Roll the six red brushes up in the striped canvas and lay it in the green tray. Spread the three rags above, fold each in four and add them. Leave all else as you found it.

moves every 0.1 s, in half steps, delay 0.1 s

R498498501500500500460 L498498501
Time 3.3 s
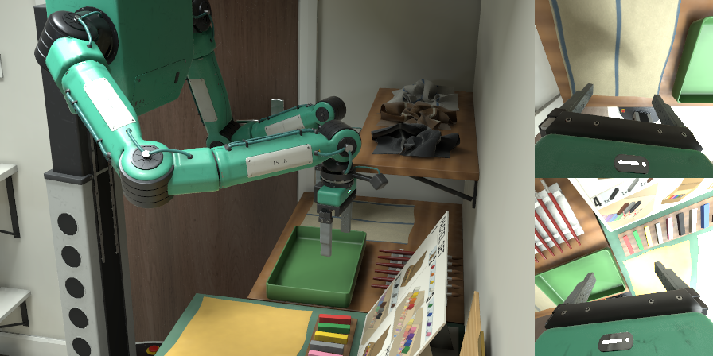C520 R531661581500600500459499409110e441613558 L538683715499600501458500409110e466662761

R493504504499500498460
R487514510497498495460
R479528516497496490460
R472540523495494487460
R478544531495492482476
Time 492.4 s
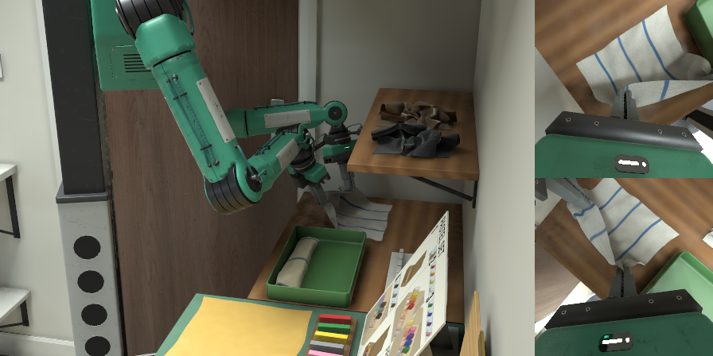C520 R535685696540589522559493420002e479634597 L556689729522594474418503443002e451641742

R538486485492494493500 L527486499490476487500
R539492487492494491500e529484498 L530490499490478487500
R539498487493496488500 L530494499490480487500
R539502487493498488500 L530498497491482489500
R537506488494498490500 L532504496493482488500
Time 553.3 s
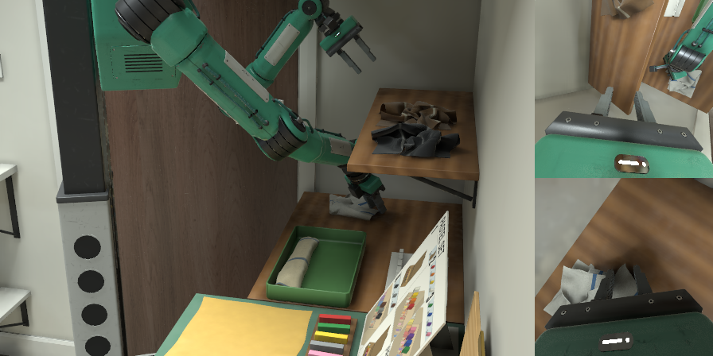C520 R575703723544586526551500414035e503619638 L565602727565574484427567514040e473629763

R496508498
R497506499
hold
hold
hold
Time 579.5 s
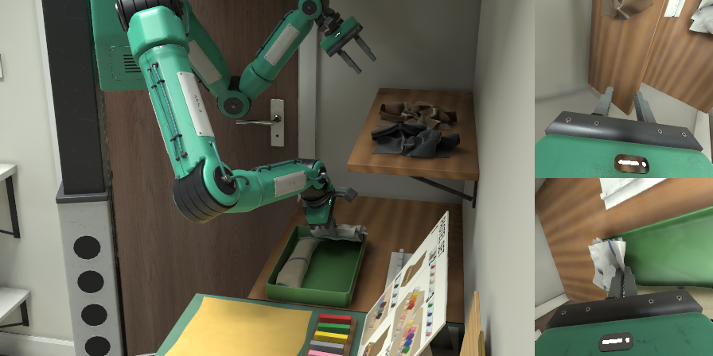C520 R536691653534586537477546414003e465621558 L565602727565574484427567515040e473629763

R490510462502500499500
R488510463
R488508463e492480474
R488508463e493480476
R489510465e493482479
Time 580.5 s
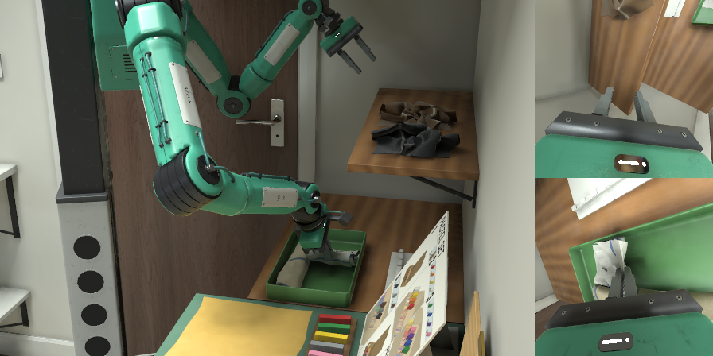C520 R532697633534586538477547415003e459612545 L565602727565574484427567515040e473629763

R488510463e494482481
R488508463e494480481
R488506463e494480481
R488506463e495478482
R488506463e495478482
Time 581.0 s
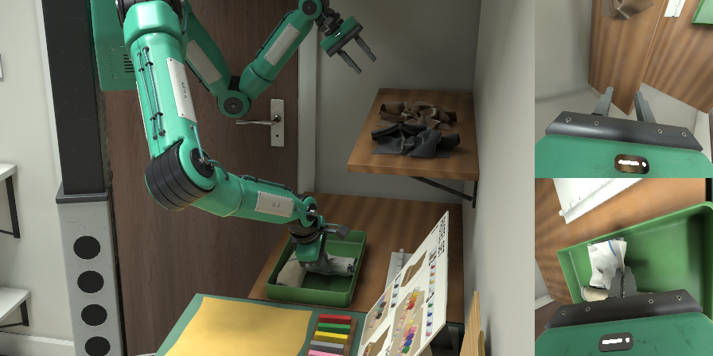C520 R529700623534586538477547415003e457606540 L565602727565574484427567515040e473629763

R490502462e496478481
R488500463e496476481
R488500463e496476481
R488502463e497476483
R488502463e497476483
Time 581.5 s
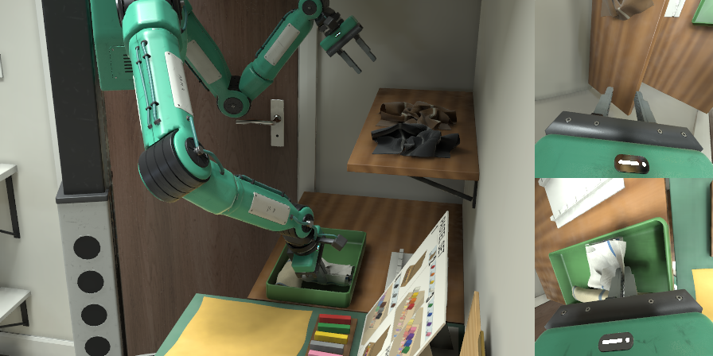C520 R527701613534586538477547415003e455600535 L565602727565574484427567515040e473629763

R489500469e498480488
R493500479e500486491
R494500490e502494496
Re502498499
hold
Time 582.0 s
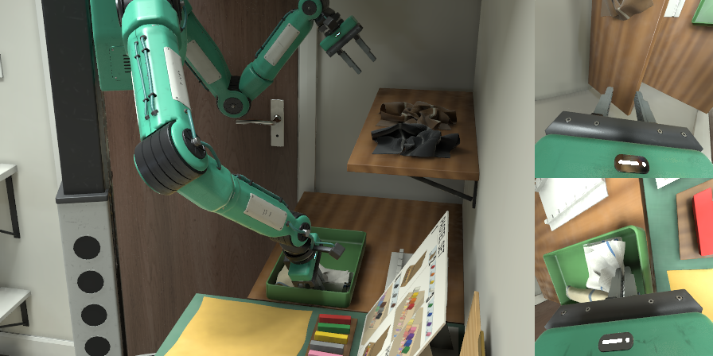C520 R525701607534586538477547415003e455597533 L565602727565574484427567515040e473629763

hold
hold
hold
R499498503
R499498505
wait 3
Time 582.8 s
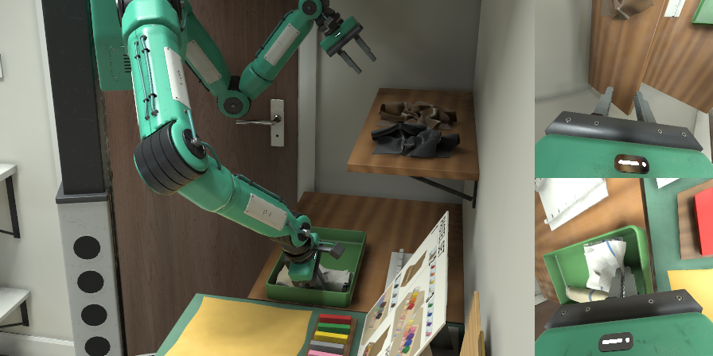C520 R525701607534586538477547415003e455597533 L565602727565574484427567515040e473629763

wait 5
R497504499
R497508495
R496506498
hold
R497500502499500498500
hold
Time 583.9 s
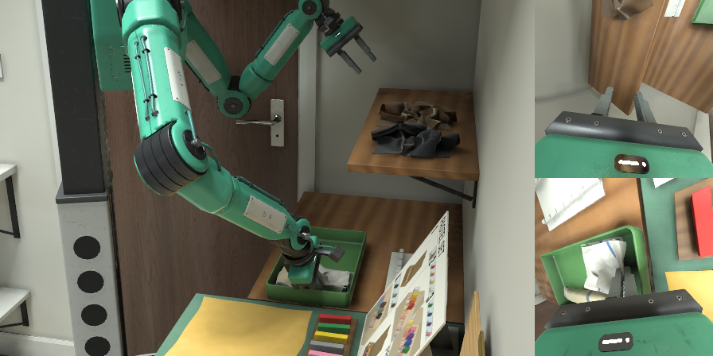C520 R525703606535586538477547415003e455598534 L565602727565574484427567515040e473629763

hold
hold
R498498501500500500522
hold
hold
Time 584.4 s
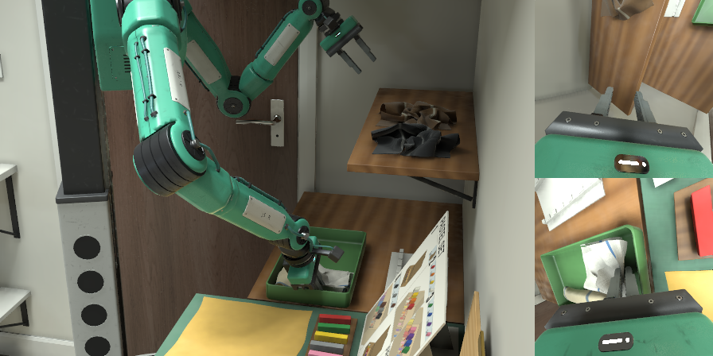C520 R525703606535586538477547415025e455598534 L565602727565574484427567515040e473629763

hold
hold
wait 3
R496490498
R494478494
R493462492
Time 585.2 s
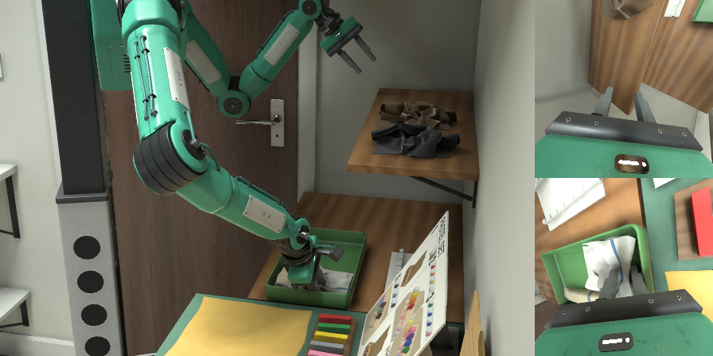C520 R525702606535586538477547415025e454596532 L565602727565574484427567515040e473629763

R492454493
R492450502495500503500
R494452513487498505500
R497452523483496507500
R496458525482496508500
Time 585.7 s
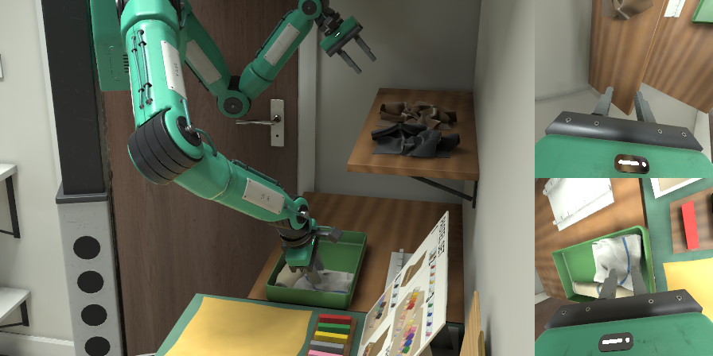C520 R523690606533589533477541412025e455590529 L565601727565574484427567515040e473629763

R498460529482498508500
R497462532482498508500
R497464534483498510500
R498468536481498511500e537528525
R498472540482498513500
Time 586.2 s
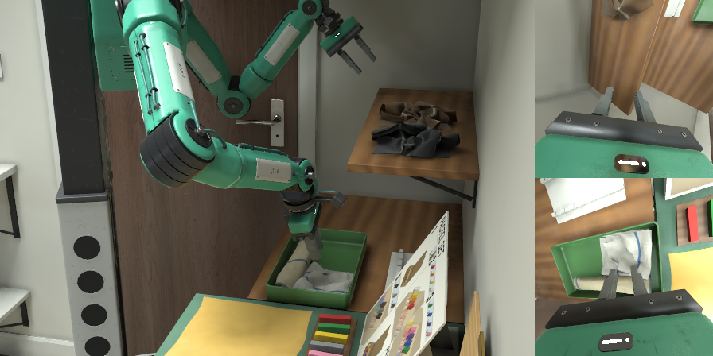C520 R523680614524595518476524406025e461595534 L565601727565574484427567515040e473629763

R498474540482498513500
R498478536485498511500
R498484524490500506500
R498492513495500503500
hold
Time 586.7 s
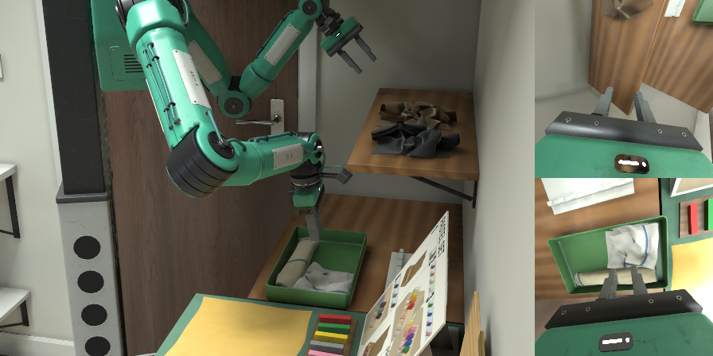C520 R523675622516599506476509403025e468602540 L565602727565574484427567515040e473629763

R497498502
hold
hold
hold
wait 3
R498502501500494500510
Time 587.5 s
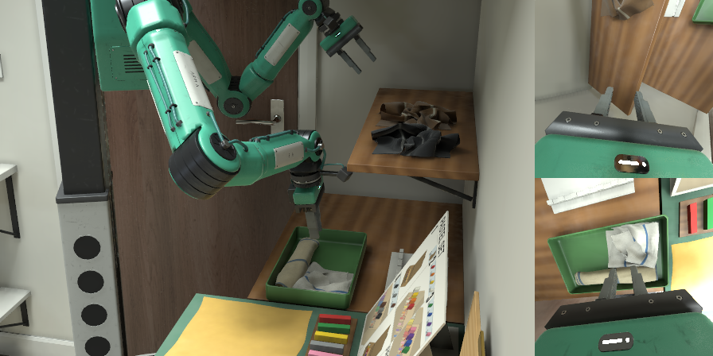C520 R523675622516599505476509403025e468602541 L565602727565574484427567515040e473629763

R497506499499484498500
R498508497498474497500
R498510497500468496500
R498512497500464496500
R496512498499464494500
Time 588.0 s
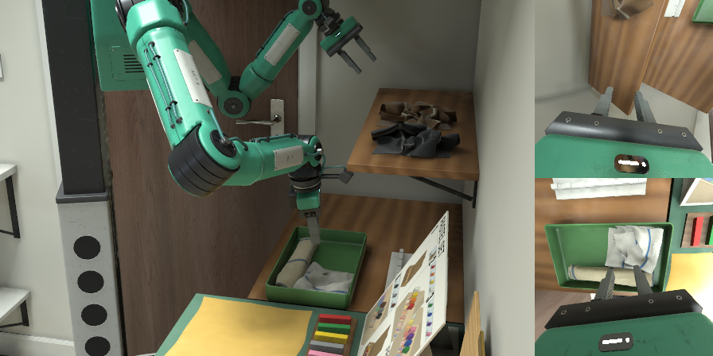C520 R523678621517598509500509400035e468600539 L565601727565574484427567515040e473629763

R497512499499464494500
R497512499500464496500
R497512499500464496500
R498512497500464496500
R498514497500464496500
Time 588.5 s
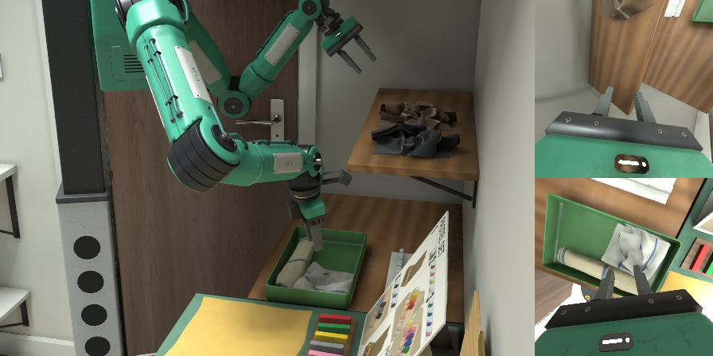C520 R523682620517597514533508406035e468597537 L565602727565574484427567515040e473629763

R497514499499464494500
R498514501499466494500
R500514500499466494500
R502514499498466492500
R500516500500466491500
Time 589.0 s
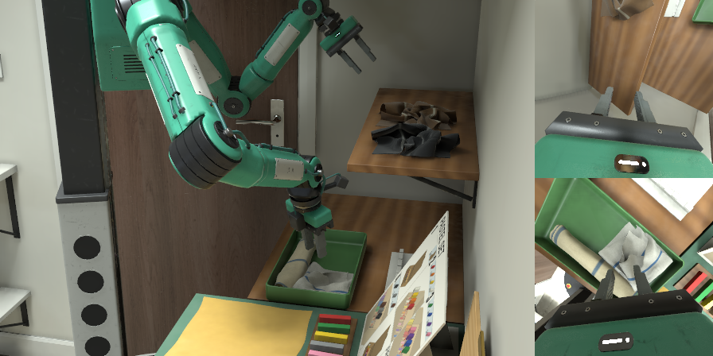C520 R523686620517597519561504421035e469595537 L565602727565574484427567515040e473629763

R500518500500464491500
R501516502500464491500e513494502
R503516501498466492500e514496504
R503516501497466490500e511496503
R501518502499464489500
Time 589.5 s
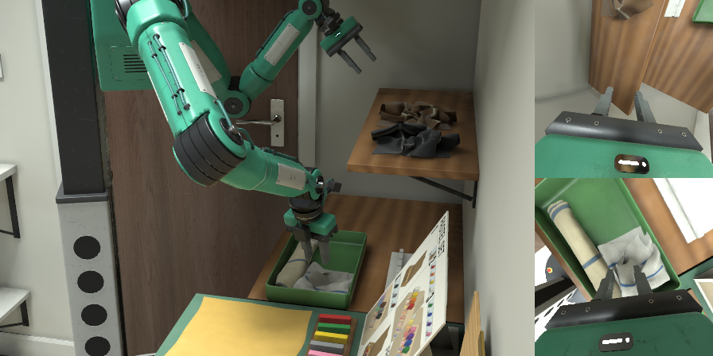C520 R524691620518596524583498445035e471594537 L565602727565574484427567515040e473629763

R501516502500466491500
R499512503499472494500
R501508502500480496500
hold
R498500501499498498500
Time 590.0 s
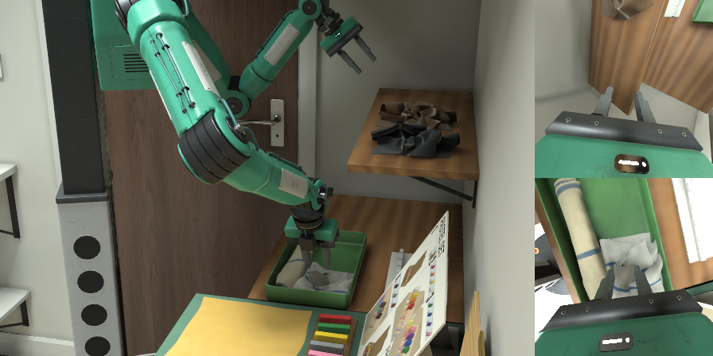C520 R525695620517595528593493465035e473594537 L565602727565574484427567515040e473629763

hold
R497498502500500500500
hold
hold
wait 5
R498502501501498502500
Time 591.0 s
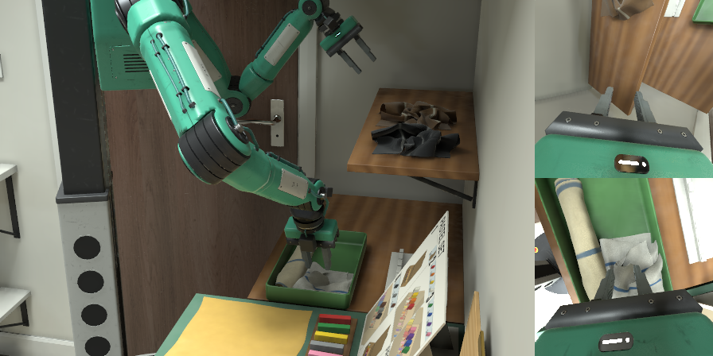C520 R524695620517595527593493465035e473594537 L565602727565574484427567515040e473629763

R498506501500496504500
R499512503501494506500
R499516503503492510500
R498518501503494510500
R499516503501494506500
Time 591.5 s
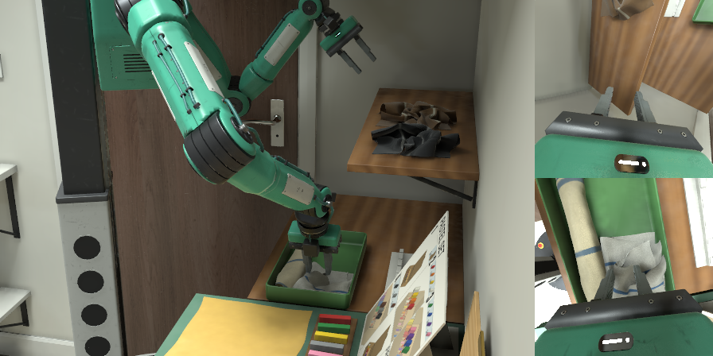C520 R525698620510595530595500469035e476595539 L565602727565574484427567515040e473629763

R497518502500496504500
R498516501
R499514503
R498510504
hold
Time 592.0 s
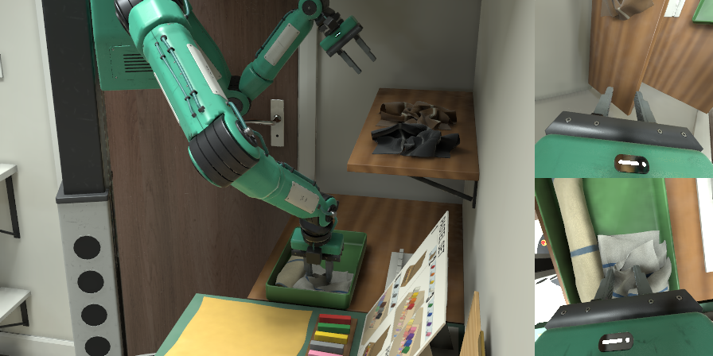C520 R525703620507595530596502471035e477597541 L565601727565574484427567515040e473629763

hold
R498498501
hold
R498498501500500500495
hold
R498498501499500498495
R498498501499500498495
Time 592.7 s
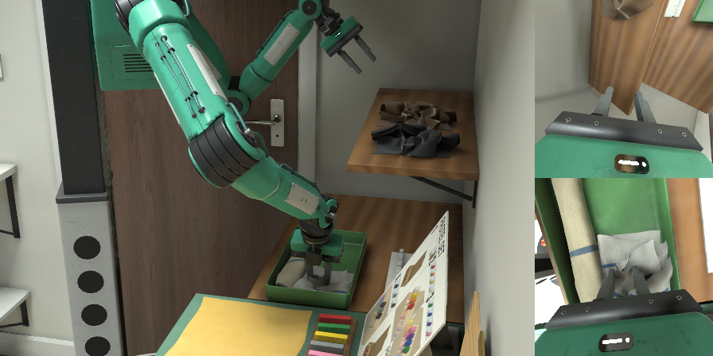C520 R525703620507595530596502471030e477597541 L565602727565574484427567515040e473629763

hold
R498498501500500500495
hold
R498498501500500500495
hold
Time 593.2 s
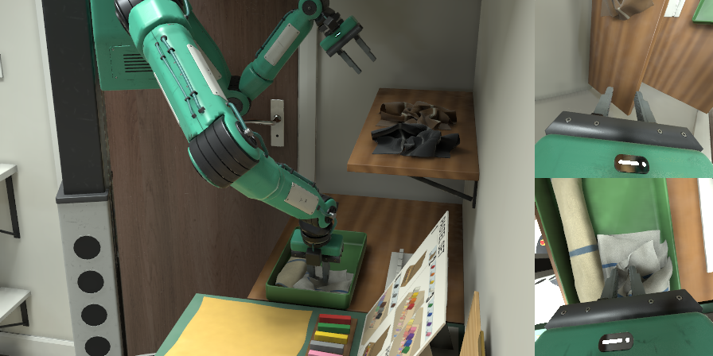C520 R525703620507595530596502471016e477597541 L565602727565574484427567515040e473629763

R498498501500500500495
hold
R498498501500500500497
hold
R497498502500500500497
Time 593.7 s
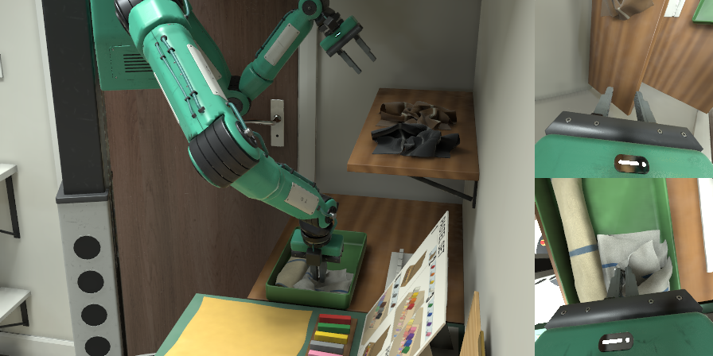C520 R525703620507595531596502471006e477597541 L565602727565574484427567515040e473629763

hold
hold
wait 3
R499492503497500499500
R498486504
R497480506496502498500
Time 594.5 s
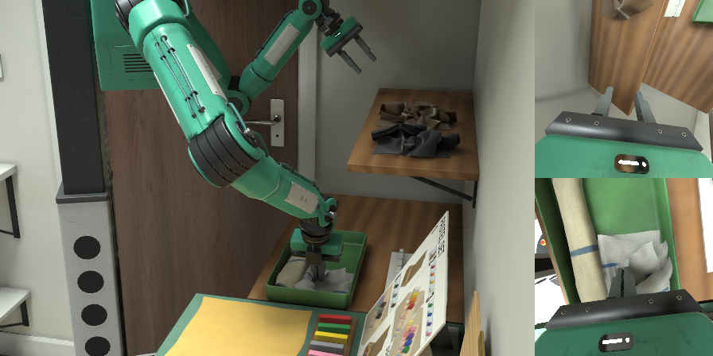C520 R525702620507595530596501471002e477597541 L565602727565574484427567515040e473629763

R497476506496502498500
R496474509496500498500
R497476511496500498500
R498478517495500499500
R498482520493498500500
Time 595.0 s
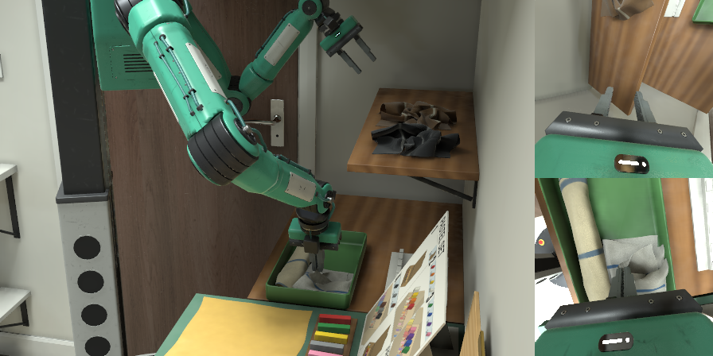C520 R524696622509596526595499470002e477596540 L565601727565574484427567515040e473629763

R498488524493494500500
R498492524491494500500
R498496524491494500500
R496502525491496500500
R498508524493496500500
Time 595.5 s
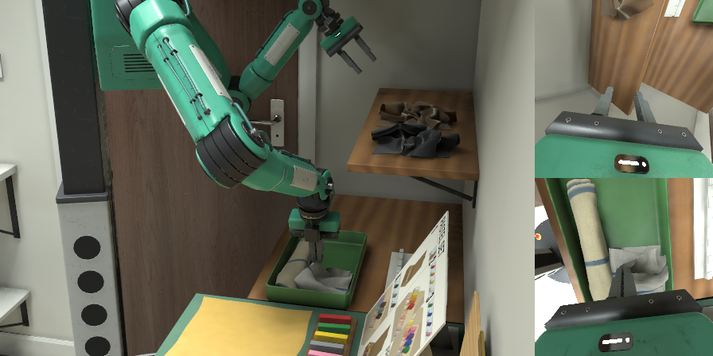C520 R524695628508598519597497475002e480599545 L565602727565574484427567515040e473629763

R498510524494496501500
R499512522494496501500
R498514520494496501500
R498512517494498501500
R498506513496498500500
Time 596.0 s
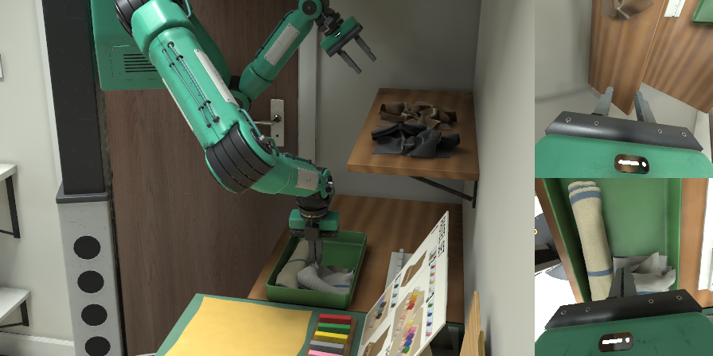C520 R524699634506599514598497478002e484604551 L565602727565574484427567515040e473629763

R499502505
hold
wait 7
R499500503
R499502505
R500506507
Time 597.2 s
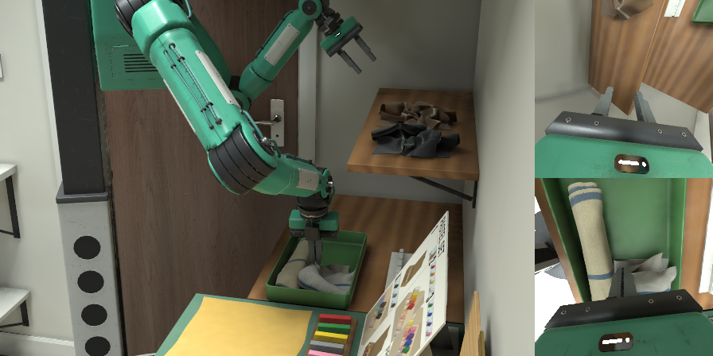C520 R524699634506599513598496479002e484605552 L565602727565574484427567515040e473629763

R500508507
R500506507
R499504505
hold
hold
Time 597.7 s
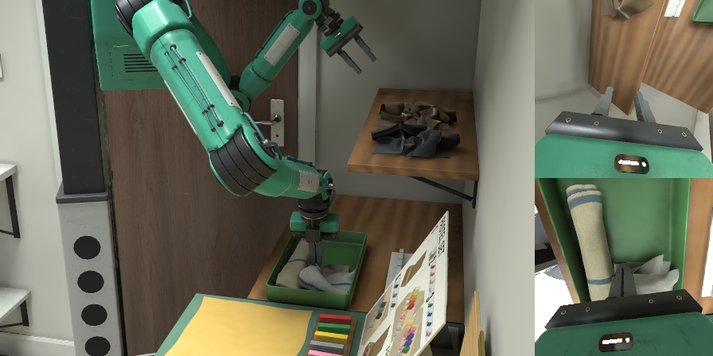C520 R525701636506599513598496479002e484606553 L565602727565574484427567515040e473629763

hold
hold
R498498501500500500523
hold
hold
hold
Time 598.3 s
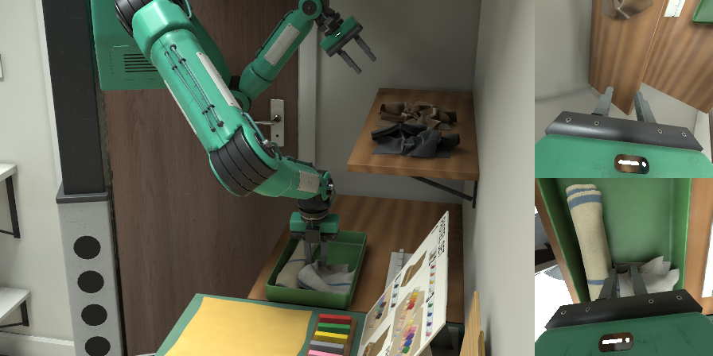C520 R525701636506599513598497479025e484606553 L565602727565574484427567515040e473629763

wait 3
R498488501500502500500
R498476501
R497462499500504500500
R496454500500506500500
R497452502500510500500e507482489
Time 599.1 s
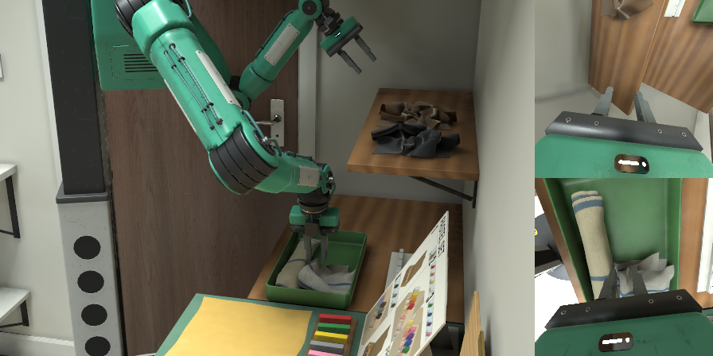C520 R524694635507599513597497476025e484603551 L565602727565574484427567515040e473629763

R498456504499514498500
R499462503499522498500
R498464504499526498500
R496464505502528499500
R496460505501528497500
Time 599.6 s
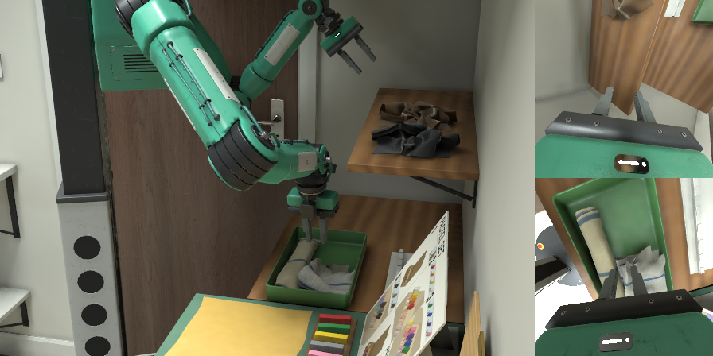C520 R524684636510599512590496457025e484601548 L565602727565574484427567515040e473629763

R496462505499528498500
R496460505499530498500
R496462505501530497500
R496464505501528497500
R496470505499522498500
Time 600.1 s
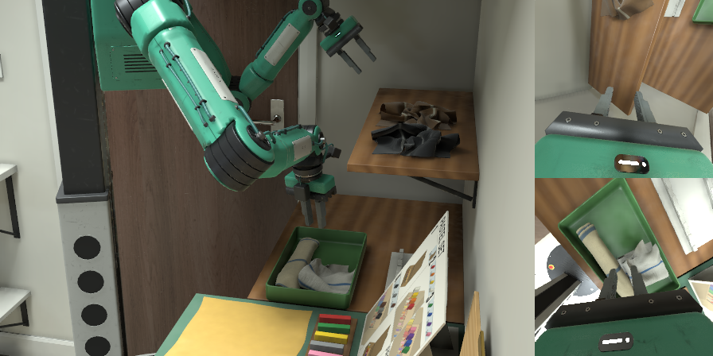C520 R524675637515599508576494435025e482601548 L565602727565574484427567515040e473629763

R498476504499516498500
R497486502500508500500
R497494502
hold
hold
hold
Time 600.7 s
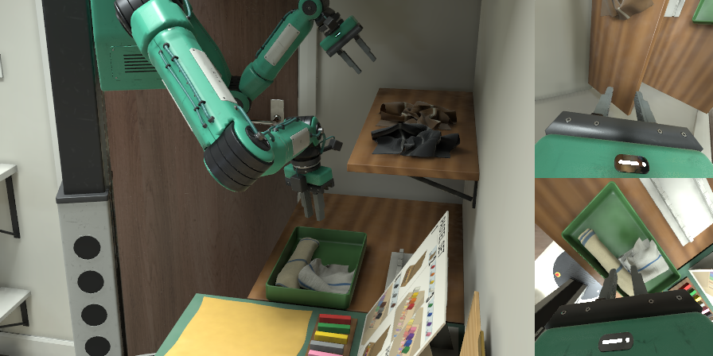C520 R523672637516599507571494430025e483602548 L565602727565574484427567515040e473629763

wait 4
R499482505501502495515 L497498495498500501500
R500462509501504490500 L498500488497498502500
R501440513503504485500 L498500476494498506500
R503424517504504479500 L497502470493498508500e512498465
R502418520503506477500 L498500469492496509500
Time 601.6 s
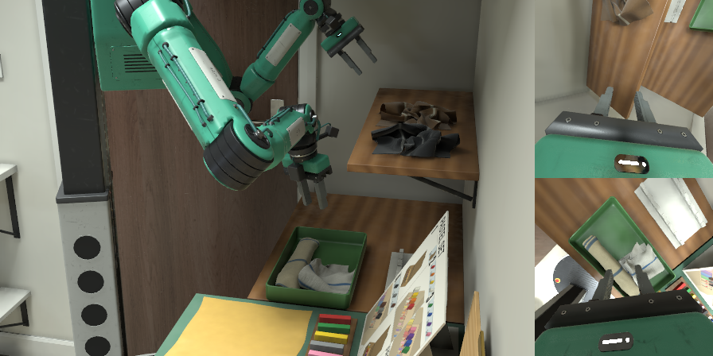C520 R524660640526596509568488428040e482600547 L565602722562576482424565511040e475629758

R504418519504506479500 L498502469491496508500
R506416519507506480500e516488500 L499502470491498508500
R512416521511504482500 L498500471491498508500
R518418520515500489500 L497498474491498508500
R523420519519496494500 L498500476491498508500
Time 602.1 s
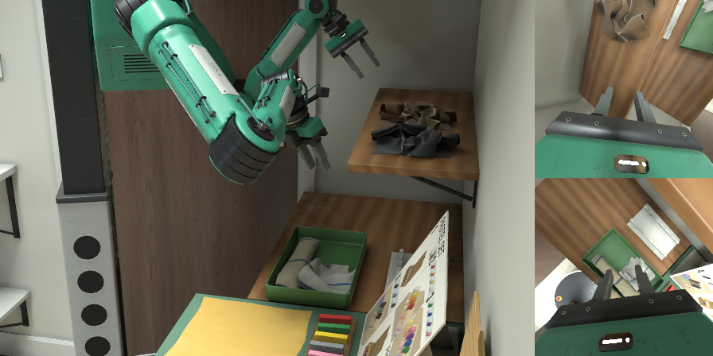C520 R527639645542590515563484424040e486596546 L565603714557579477420559504040e477628750

R525420520520496495500 L498500476491498508500
R525420520521496497500 L498500476490498506500
R525420520521496497500 L499502478490498506500
R527420519520496495500 L497502479491498508500
R521434516519498496500 L497500483492500507500
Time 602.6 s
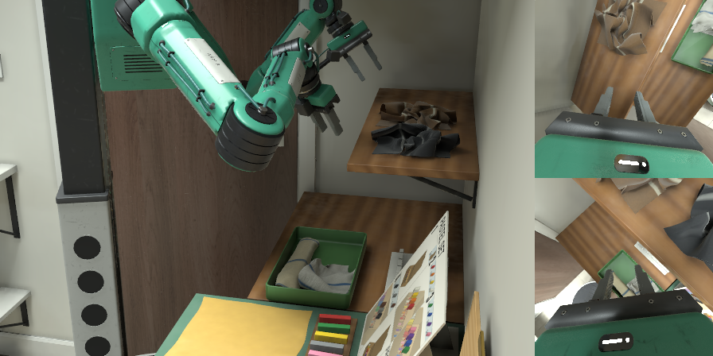C520 R535618649543584533565496424040e488589543 L565603707552580471416554497040e479628745

R514452513514498497500 L498498488493500504500
R507476508
R500490504
hold
hold
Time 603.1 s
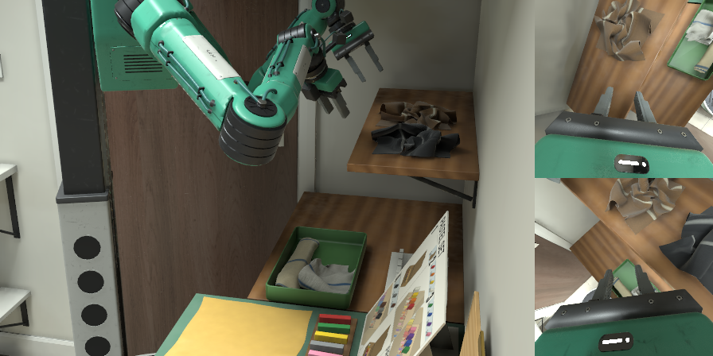C520 R537612651544581539566500425040e489587543 L565603705551580469415552496040e479628743

hold
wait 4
Le503496510
Le508490539
Le513484564
Le516480572
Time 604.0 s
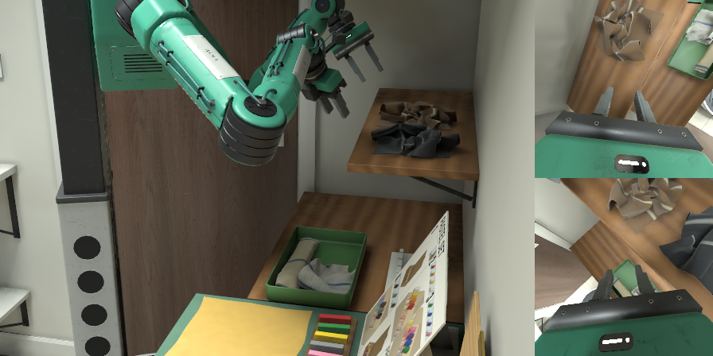C520 R537612651544581539566500425040e489587542 L565603705551580469415552496040e480626750

Le515478567
hold
L496498500
hold
Le503496505
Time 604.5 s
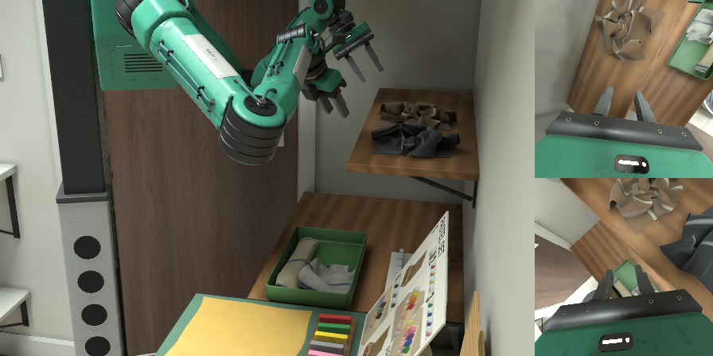C520 R537612651544581539566500425040e489587542 L565604706551580469415552495040e482624759

hold
R499498503
R505498504 L497500499495498503500
R513496506 L498500492491496508500
R522496510498498501500 L498502485486494512500
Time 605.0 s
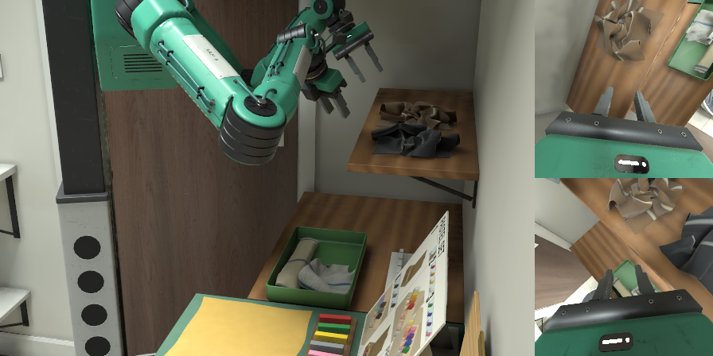C520 R538612651544581538566500425040e489588543 L565604705550580468414551493040e482624758

R531496514 L498504480482492517500
R537498516498498504500 L497506479479490519500
R537496516498498504500 L497506479477490520500
R537496516499496503500e529496523 L497506479477490520500
R537494516498496501500 L497504479479490519500
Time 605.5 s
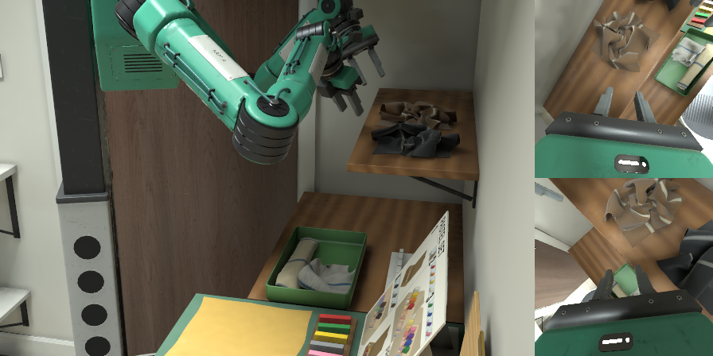C520 R547611654541583538567500426040e496588549 L565606699540581457408533479040e482625749

R536496514498498501500 L498504476479490519500
R537496516498498501500 L498504476477488520500
R537496516497498502500 L499504478477488520500
R537494516497498502500 L499504478479490519500e500500477
R530496513 L497504483482492517500e500498493
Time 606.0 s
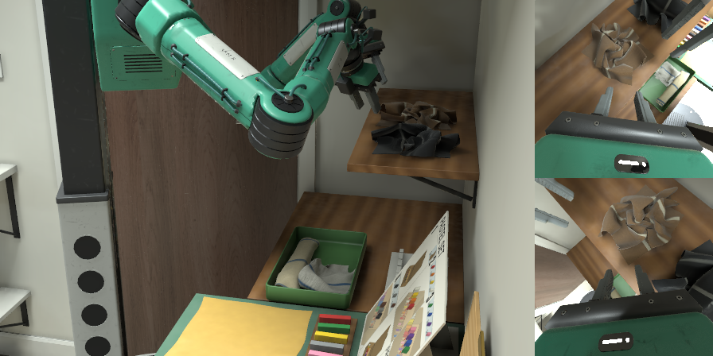C520 R558611658539584537569500428040e503588555 L566607693530577444407511464040e482626741

R522496510 L498502488486494512500e502498503
R510496506500500500500 L497498495492496507500e503498505
R500498504
hold
hold
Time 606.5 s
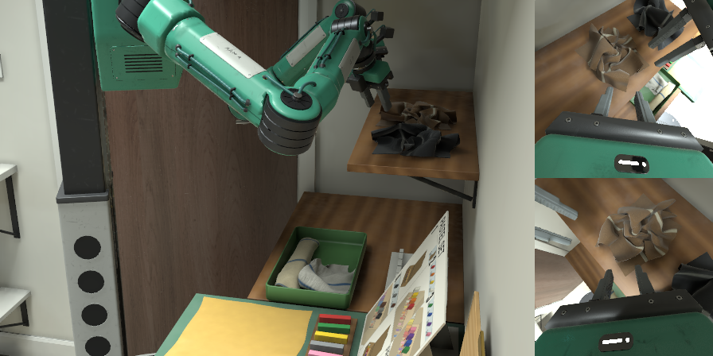C520 R562611660538585537569500428040e505588557 L566608690527575439408500460040e482625741

hold
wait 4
R501502502498502501500 L499506498500500500492
R506508503498506501500 L500514496500502500500
R515514505499510503500 L503522494500504500492
R518518508498514504500 L505528493
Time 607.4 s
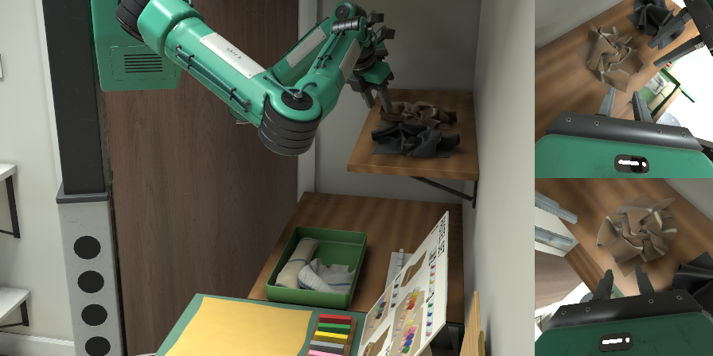C520 R564612660539585535567500426040e506589559 L566610689526575439408500461025e481626741

R520518507497516502500 L505532493502504499492
R518518508497514502500 L502530492503504501500
R510516506498508501500 L502520492500502500493
R505512504 L502514492500500500500
R500510504 L500512493
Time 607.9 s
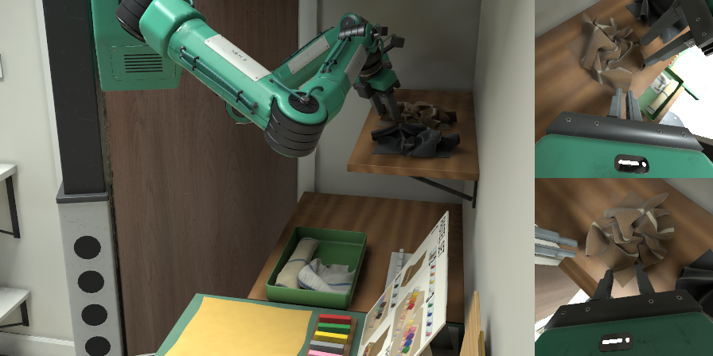C520 R569617661540587529559500419040e508591563 L568617687524575439407500464009e480627741

R500510504 L500512493
R500512504 L501512495
R500512504 L500510496
R499510503 L500508496500500500503
R499506503 L499506498500500500503
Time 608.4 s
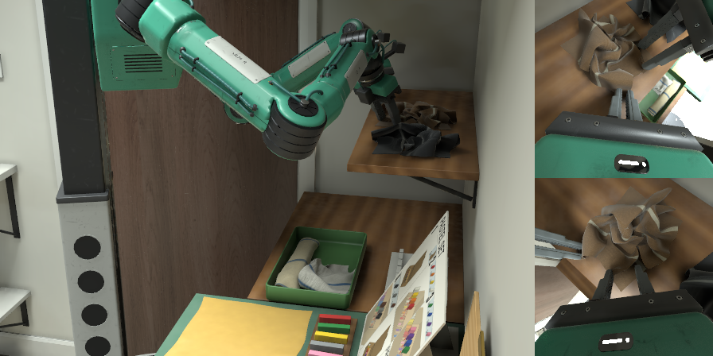C520 R569620662540587530559500419040e507593564 L569621685524576439407501464009e479627740

R498504501500500500497 L500502500500500500496
hold
L499502503500500500497
hold
L499502503500500500506
